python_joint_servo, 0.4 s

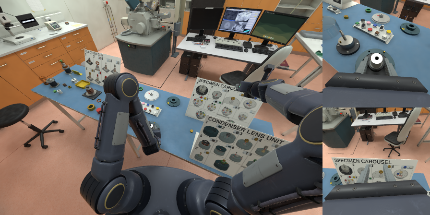R joints -50 18 -77 104 51 15 121, 564 -381 331, 81 -14 -57, -17 -99 0, 40. L joints -20 57 6 139 -134 74 -15, 413 116 58, 78 17 -60, 21 -98 0, 45. Torso joints 568. Base. Camera 49 8 726, 63 7 -77, 11 -99 0
right.servo_j([-0.879, 0.313, -1.336, 1.809, 0.895, 0.258, 2.108])
right.gripper.move(0.040)
left.servo_j([-0.354, 0.991, 0.112, 2.426, -2.337, 1.294, -0.254])
left.gripper.move(0.045)
torso.move(0.568)
base.move(0.000, 0.000, 0.000)

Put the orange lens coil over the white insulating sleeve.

right.servo_j([-0.880, 0.312, -1.337, 1.810, 0.895, 0.258, 2.108])
left.servo_j([-0.357, 0.972, 0.117, 2.432, -2.326, 1.289, -0.261])
left.gripper.move(0.035)
